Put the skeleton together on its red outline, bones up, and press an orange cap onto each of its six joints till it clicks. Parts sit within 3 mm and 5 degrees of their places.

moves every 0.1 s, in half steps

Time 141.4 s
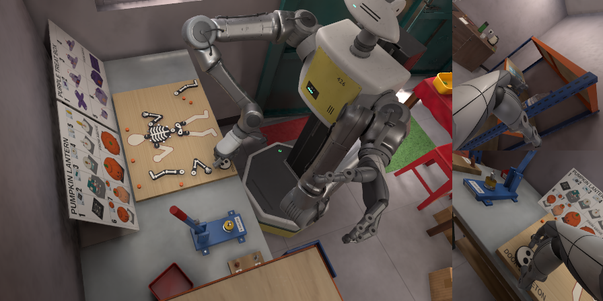C558 R528770403497600498422497438027t515521622i516581623m507547574r489545566e497671471 L568634306408503461461493592104t509510633i525388635m507387635r489387631e582713337

Rt500507499i501493498m500500497r500500498
Rt500508499i501492498r500500497
Rt500509499i501491498m500501498r500501497
Rt500510499i501490498m500501498
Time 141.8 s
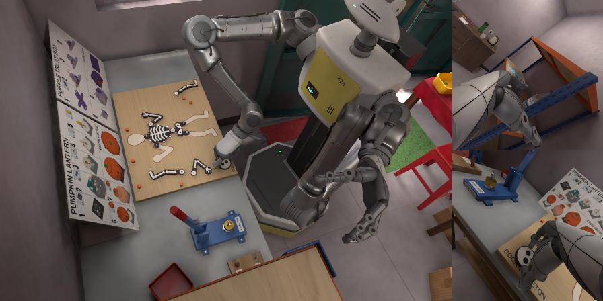C558 R528770403498600498422497438027t515521622i516581623m507548571r489546563e497671471 L568634306408503461461493592104t509510633i525388635m507387635r489387631e582713337

Rt501510498i502489497m500501497r500501498
R502500502t501510498
hold
R502498500
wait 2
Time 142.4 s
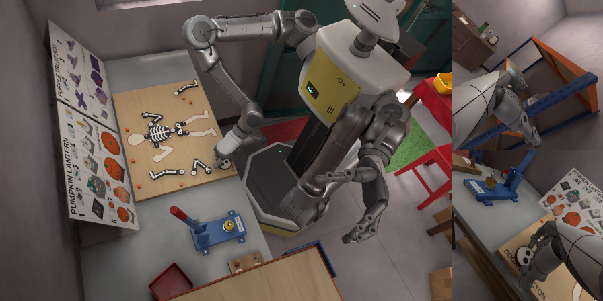C558 R528770403498600498422497438027t515521622i517582624m507548569r489546561e497671471 L568634306408503461461493592104t509510633i525388635m507387635r489387631e582713337

R500496502
R500494502
R502492502
R502486502
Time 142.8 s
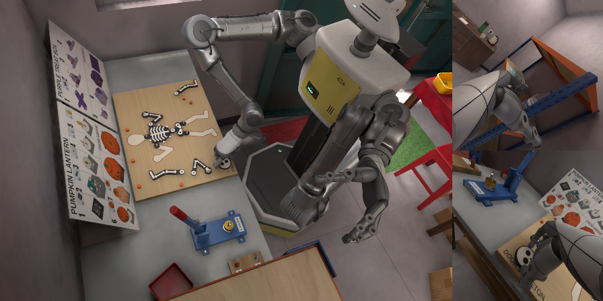C558 R528769403498600498422497438027t515521622i517582624m507548569r489546561e497670471 L568634306408503461461493592104t509510633i525388635m507387635r489387631e582713337

R502476502
R496468504500504500500
R485462504500510500500e501464510
R467460511500522500500e500458516
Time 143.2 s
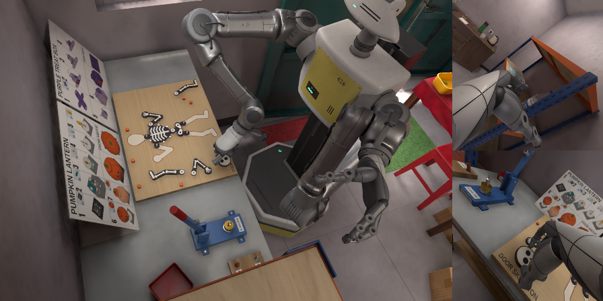C558 R527765403498600498420497440027t515521622i517582624m507548569r489546561e497665473 L568634306408503461461493592104t509510633i525388635m507387635r489387631e582713337

R442462516500534500500e502464522
R421472522500548500500e499474526
R405478524500556500500e499480524
R399484526500562502500e498488518
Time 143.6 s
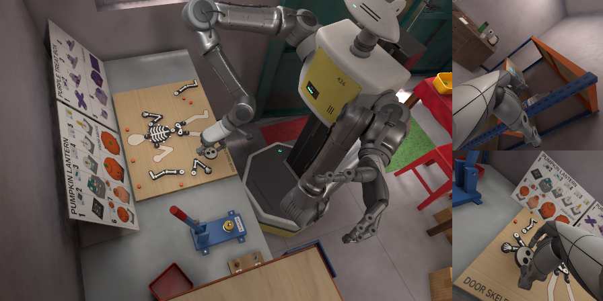C558 R511757407498600499405498469027t515521622i517582624m507548569r489546561e497659479 L568634306408503461461493592104t509510633i525388635m507387635r489387631e582713337

R397492527500562502500e499494512
R397496527500564502500
R397498527502564502500
R397500527502562500500
